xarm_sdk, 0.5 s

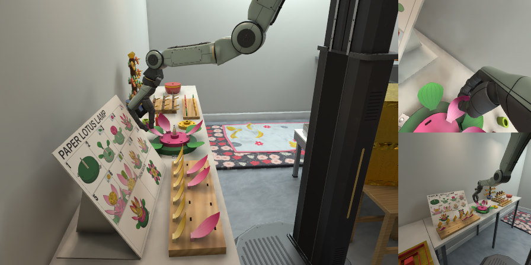R 558 -237 91, -28 3 -96, 95 -15 -28, 1, tips 19 45 148, 30 64 150, 9 66 149, -14 51 68. Base. Camera 572 877 517, -18 -91 -38, -98 20 0
arm.set_servo_cartesian([558.3, -237.2, 91.0, -163.5, 1.1, 81.2])
arm.set_gripper_position(7)
arm.move_thumb(19.4, 45.0, 148.1)
arm.move_index(30.4, 64.3, 150.0)
arm.move_middle(8.6, 65.6, 149.3)
arm.move_ring(-13.9, 50.8, 67.8)
base.move(0.0, 0.0, 0.0)

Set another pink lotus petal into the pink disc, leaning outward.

arm.set_servo_cartesian([563.8, -237.3, 111.9, -163.5, 1.1, 81.2])
arm.set_gripper_position(127)
arm.move_thumb(19.3, 38.2, 148.1)
arm.move_index(30.4, 74.3, 150.0)
arm.move_middle(8.6, 74.6, 149.3)
arm.move_ring(-13.8, 48.2, 78.6)
base.move(-0.1, 0.0, 0.0)
